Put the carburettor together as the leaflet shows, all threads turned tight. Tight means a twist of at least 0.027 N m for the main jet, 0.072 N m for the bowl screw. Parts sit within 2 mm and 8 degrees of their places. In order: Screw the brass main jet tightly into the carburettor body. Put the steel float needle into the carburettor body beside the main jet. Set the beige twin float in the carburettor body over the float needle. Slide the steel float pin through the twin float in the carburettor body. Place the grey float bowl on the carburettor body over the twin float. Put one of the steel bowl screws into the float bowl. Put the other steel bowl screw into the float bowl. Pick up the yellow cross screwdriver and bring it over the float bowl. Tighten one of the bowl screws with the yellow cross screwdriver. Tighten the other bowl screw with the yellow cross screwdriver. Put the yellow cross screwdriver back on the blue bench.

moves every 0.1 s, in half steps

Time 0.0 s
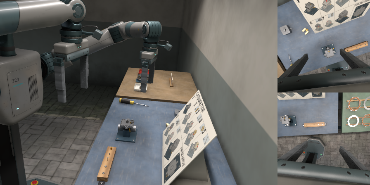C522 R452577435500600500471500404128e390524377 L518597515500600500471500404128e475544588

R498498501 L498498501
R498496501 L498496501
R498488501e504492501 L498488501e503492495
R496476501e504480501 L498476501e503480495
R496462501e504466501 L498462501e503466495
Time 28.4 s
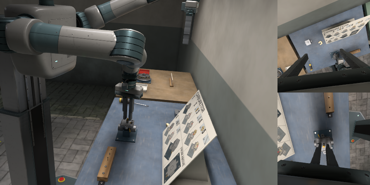C522 R496640513500600500403500526017e494534437 L560542526500600500471500404128e518489598

R498498499500354500500 Le505502496
R498498499500356500500
R498500499500356500500
R498496499500354500500e501484510
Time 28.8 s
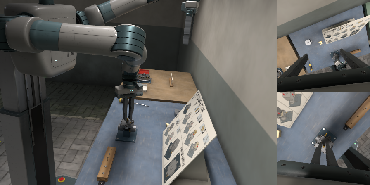C522 R496640513500600500414500449017e494531439 L561542526500600500471500404128e518489599

R498498499500354500500
R498498499500354500500
R498498499500356500500e501482510
R498500499500356500500
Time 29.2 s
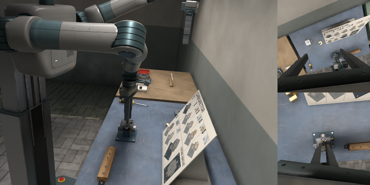C522 R496640513500600501478500402017e494528440 L560542526500600500471500404128e518489598

R498502499500354500500
R498502499500354500500
R498500499500362500500e501488510
R498498499499400498500
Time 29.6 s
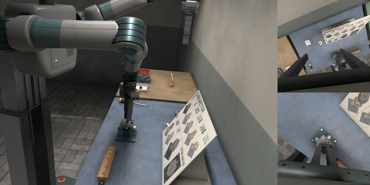C522 R496641513499600500546501411017e494526442 L561542526500600500471500404128e518489598

R498498499499442498483
R496498499
hold
hold
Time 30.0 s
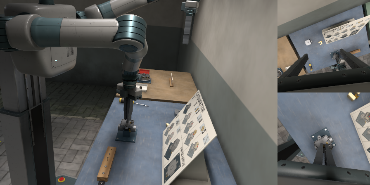C522 R496641513500600500574500432007e494525443 L560542526500600500471500404128e518488599

hold
hold
R498498499500546500500
R498498499500590500500
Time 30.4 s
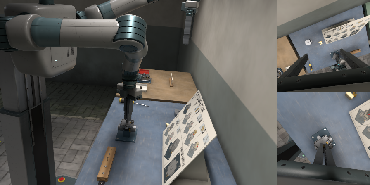C522 R496641513500600500566500424007e494525443 L561542526500600500471500404128e518488599

R498498499500624500500
R498498499500638500500e500516492
R498498499500642500500
R496498499500644500500
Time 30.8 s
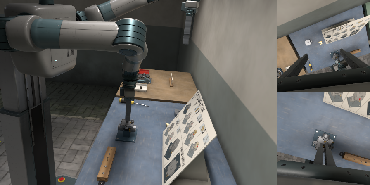C522 R496641513500600500506500400007e494527441 L561542526500600500471500404128e518488599

R496498499502646499500e499518488
R496498499502646499500
R496498499502646499500
R496498501502644499500e499520488
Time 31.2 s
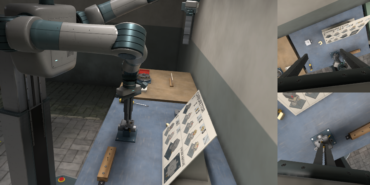C522 R496641513500600500425500434007e494530440 L561542526500600500471500404128e518488599

R496498501502644499500
R496498501502646499500
R498498501502646499500e498524486
R498498501502646499500
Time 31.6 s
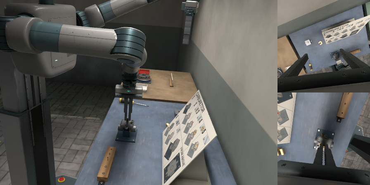C522 R496641513500600500400500508007e494533438 L561542526500600500471500404128e518488599

R498498501502644499500
R498498501502644499500e497526488
R498498501502646499500
R498498501502646499500
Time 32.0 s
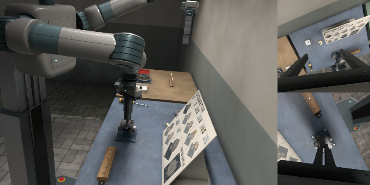C522 R496641513500600500436500577007e493537436 L560542526500600500471500404128e518489599

R500498500500646500500e496524487
R500498500500646500500
R500498500500646500500
R500498500499646498500
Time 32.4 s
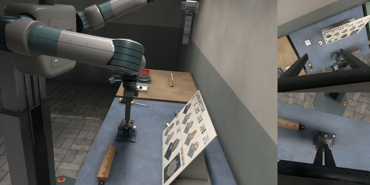C522 R496641513499600500512500599007e493541434 L560542526500600500471500404128e518488599

R500498500499644498500e495530489
R500498500499644498500
R499498498499644498500e494526487
R499498498499638498500
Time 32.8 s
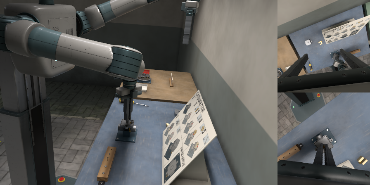C522 R496641513499600500579500561007e492546433 L561542526500600500471500404128e518489599

R499498498500602500500
R499498498500558500510
hold
hold
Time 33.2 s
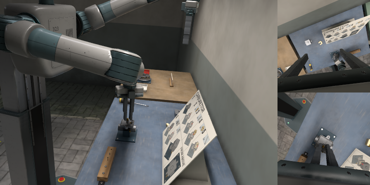C522 R496641513499600500595501530017e491549432 L561542526500600500471500404128e518489599

hold
R496498499499494498500
R496496499500458500500
R498494499500416500500
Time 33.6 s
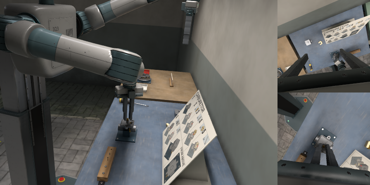C522 R496641513500600500591500540017e491549432 L560542526500600500471500404128e518489599

R498494499500386500500e506468505
R498496499500370500500
R498498499500366500500
R498498499500364500500
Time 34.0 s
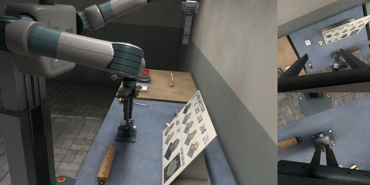C522 R496640513500600500544500590017e492544433 L561542526500600500471500404128e518489599

R498498499502364499500e504472505
R498498499502362499500
R498498499500362500500
R498498499500362500500
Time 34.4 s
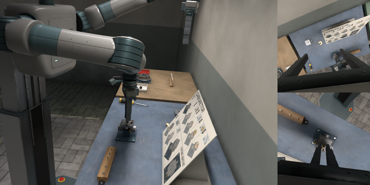C522 R496640513500600500469500595017e493540435 L560542526500600500471500404128e518489598

R498498499500364500500e503476512
R498498499500364500500
R498498499500364500500
R498498499500362500500
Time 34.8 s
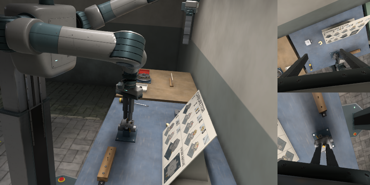C522 R496640513500600500412500548017e493536436 L561542526500600500471500404128e518489598

R498498499500362500500e502478506
R498498499500362500500
R498498499500362500500
R498498499500362500500
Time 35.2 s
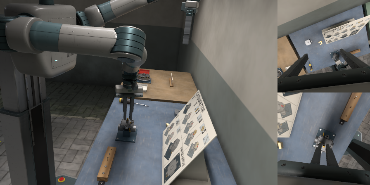C522 R496640513500600500403500474017e494533438 L560542526500600500471500404128e518489598

R498500499500364500500e501486512
R498502499500364500500
R498502499500364500500
R498500499500370500500e501488512
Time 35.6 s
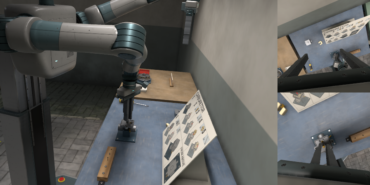C522 R496641513500600500448500415017e494530439 L561542526500600500471500404128e518489598

R498498499500404500500
R498498499500446500483
hold
R498498499500492500500
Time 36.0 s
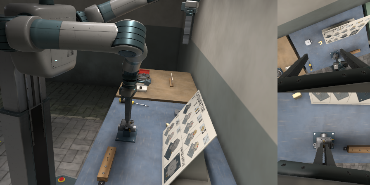C522 R496641513500600500477500403007e494528440 L560542526500600500471500404128e518489598

hold
R498498499500506500500
R498498499500542500500
R498498499500582500500
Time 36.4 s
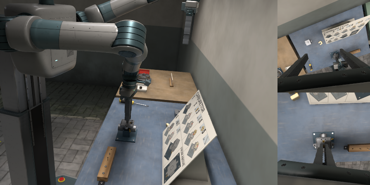C522 R496641513500600500467500406007e494529440 L561542526500600500471500404128e518489598

R498498499500612500500e499512490
R498498499500626500500
R498498501500632500500
R498498501500634500500
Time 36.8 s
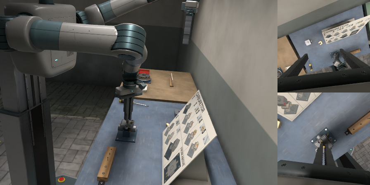C522 R496641513500600500420500440007e494531439 L560542526500600500471500404128e518488599

R498498501500634500500
R498498501501634498500e497520490
R498498501501634498500
R498498501501634498500
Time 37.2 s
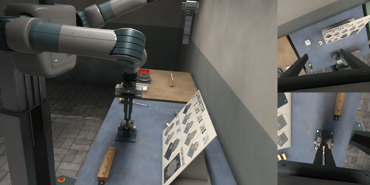C522 R496641513500600500402500519007e494534437 L560542526500600500471500404128e518489599

R498498501502636499500e497524488
R498498501502636499500
R498498501500634500500
R498498501500634500500e497524488
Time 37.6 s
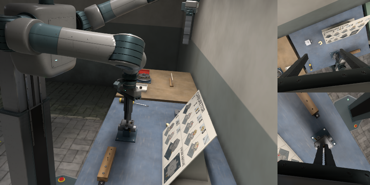C522 R496641513499600500441500581007e493538436 L560542526500600500471500404128e518488599

R498498501500634500500
R500498500501628498500
R500498500501594498500
hold
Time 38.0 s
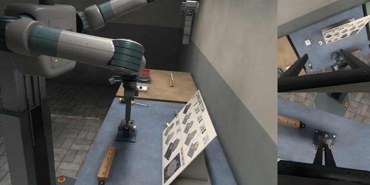C522 R496641513500600500501500600008e493542434 L561542526500600500471500404128e518489599

R498498499500524500500
hold
hold
hold
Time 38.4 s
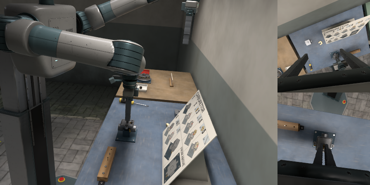C522 R496641513500600500507500600008e493542434 L561542526500600500471500404128e518489599

R496498499500500500512
hold
hold
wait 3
R498494499
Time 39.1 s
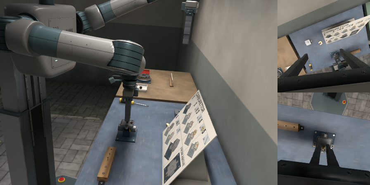C522 R496641513500600500507500600020e493542434 L561542526500600500471500404128e518489599

R498472499500498500500
R498448494501490498500e499458490
R496444480502468491500
R494456466502440485500
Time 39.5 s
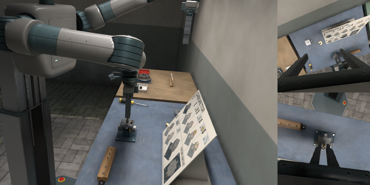C522 R496635512501600500501500600020e492537432 L561542526500600500471500404128e518488599

R490480453504412478500
R487498443509390472497e471472415
R484510440515378473500e458480392
R480512439519374473500e446480380
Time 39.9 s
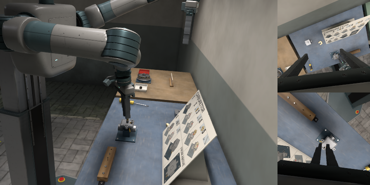C522 R495633504513599509449499586017e489532421 L561542526500600500471500404128e518488599

R477512444521380479500
R476510449522386483500
R477510457521400487500e451458420
R480508462521416492500e466446454
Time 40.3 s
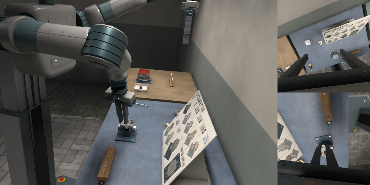C522 R492635496512596526410499544017e479528403 L560542526500600500471500404128e518488599

R483506470517432495500
R484504473516440497500
R486504475514444498500e485476484
R486504473515446500500e479508471
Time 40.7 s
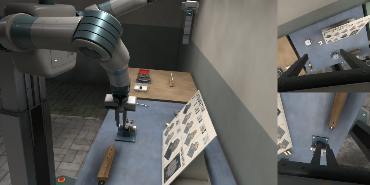C522 R489637491500592539400499502017e476521399 L560542526500600500471500404128e518488599

R486504473515446500500e466550448
R482504474513446502500e458580435
R479504473513444502500e455602438
R479504471514442504500e455610447
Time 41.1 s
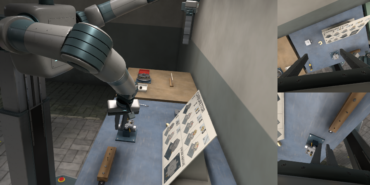C522 R487638486487589544404499473017e470530391 L560542526500600500471500404128e518489599

R474506462517428508500e457630461
R469508451520412513500e465640479
R463510438522396517500e493618512
R461510426521382523500
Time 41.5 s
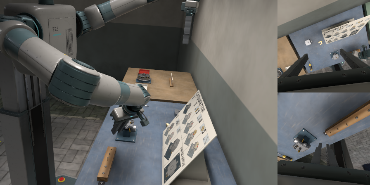C522 R483639479463583541425499434017e464550386 L560542526500600500471500404128e518489599

R462512421518380526500
R467514422514384527500
R474526439509408522500
R484538459505438515500
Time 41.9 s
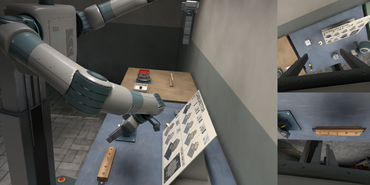C522 R478642467433573516477500403017e472558397 L561542526500600500471500404128e518489599

R491540478
hold
hold
R498504499
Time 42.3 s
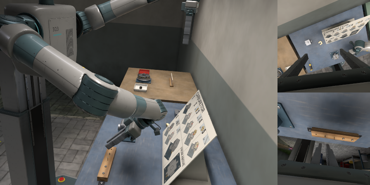C522 R477647464429570507491501400017e474562402 L560542526500600500471500404128e518489599

hold
hold
R498502501
R498518499
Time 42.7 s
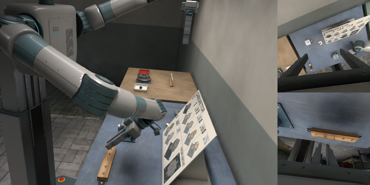C522 R477648464429570506491500400017e474562402 L560542526500600500471500404128e518489599

R498534499499498498495
R498544499
R498542501
R498528501500500500500
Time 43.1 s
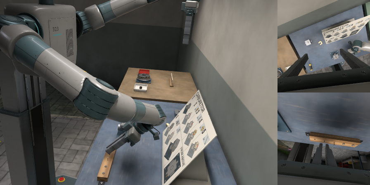C522 R477654464430571506492500400012e474566404 L560542526500600500471500404128e518489599

hold
hold
R498500499
R498500499500500500488e506496507
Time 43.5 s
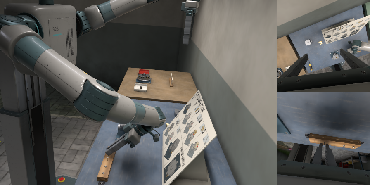C522 R477656464429571506492500400008e474567404 L560542526500600500471500404128e518489599

hold
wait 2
R498498501
hold
hold
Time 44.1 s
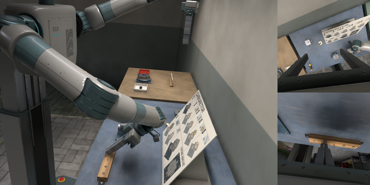C522 R477656464429570506492500400003e475566405 L560542526500600500471500404128e518489599

R498478501
R499456502
R503438510
R506432521
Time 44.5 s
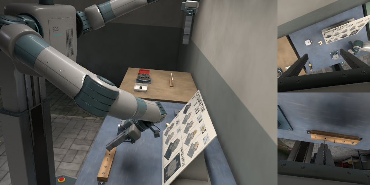C522 R478649465430571506492500400003e475563404 L560542526500600500471500404128e518489599

R518432547
R528434573
R539436597500500500500
R545438610e554476590
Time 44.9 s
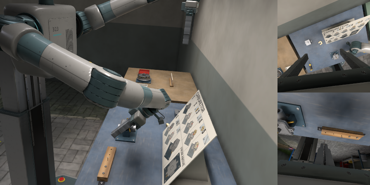C522 R483639476429571506492500400003e480559409 L560542526500600500471500404128e518489599

R548440619e555474603
R548442621
R548442621
R546446620
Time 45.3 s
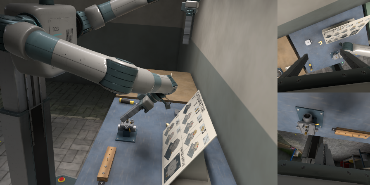C522 R491630496429570506492500400003e488555426 L561542526500600500471500404128e518489599

R543458610
R537478597
R527508569
R515534544
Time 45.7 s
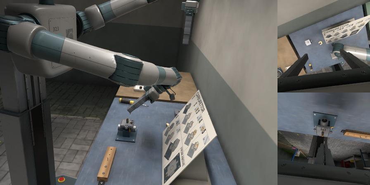C522 R497626510429570506492500400003e493555442 L561542526500600500471500404128e518489599

R506552521
R500556508
R499540502
hold
